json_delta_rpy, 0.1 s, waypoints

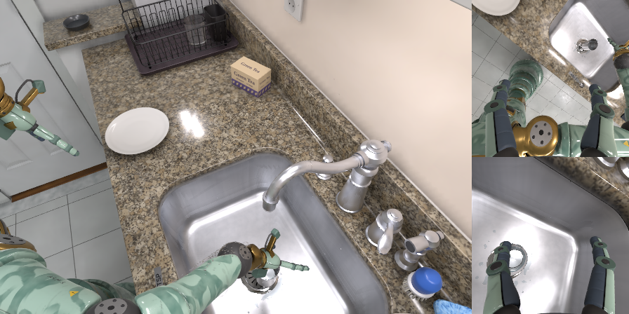R 301 -611 223, 49 -53 -69, -38 -85 37, 83, tips 0 -50 96, 0 49 97. L 240 -196 538, 19 -17 -97, -16 -98 14, 83, tips 0 50 96, 0 -49 97. Camera 42 -625 913, 56 26 -78, 35 -93 -6

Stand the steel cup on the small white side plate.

{"right": {"position": {"x": -2.4, "y": 16.8, "z": -21.8}, "rotation": {"roll": 6.6, "pitch": -2.0, "yaw": -5.3}, "thumb": {"thumb_x": 0.0, "thumb_y": 0.4, "thumb_z": 0.2}, "index": {"index_x": 0.0, "index_y": 0.1, "index_z": 0.4}}, "left": {"position": {"x": 0.0, "y": -0.3, "z": -0.1}}}
